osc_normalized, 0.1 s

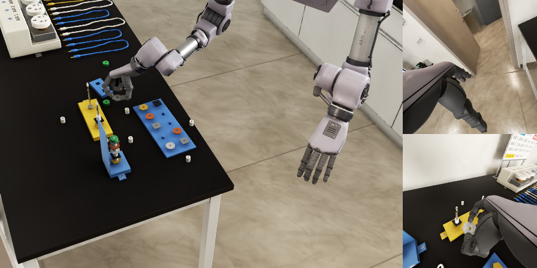R 453 -426 134, 42 11 -90, 10 -99 -8, 14, tips 15 25 109, 22 65 110, 5 44 68, -12 41 61, -27 39 55. L 494 296 315, 0 0 -100, -100 0 0, 96, tips 15 12 123, 26 -105 124, 5 -106 125, -16 -106 122, -40 -102 103. Base. Camera 1436 496 1285, -62 -36 -70, -55 83 5

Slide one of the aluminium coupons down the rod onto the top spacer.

[0.094, -0.065, 0.034, 0.000, 0.000, 0.000, 0.77, 0.000, 0.000, 0.000, 0.000, 0.000, 0.000, 0.000, 0.000, 0.000, 0.000, 0.000, 0.000, 0.000, 0.000, 0.000, 0.000, 0.000, 0.000, 0.000, 0.000, 0.000, -1.00, 0.000, 0.000, 0.000, 0.000, 0.000, 0.000, 0.000, 0.000, 0.000, 0.000, 0.000, 0.000, 0.000, 0.000, 0.000, 0.000, 0.000, 0.000]
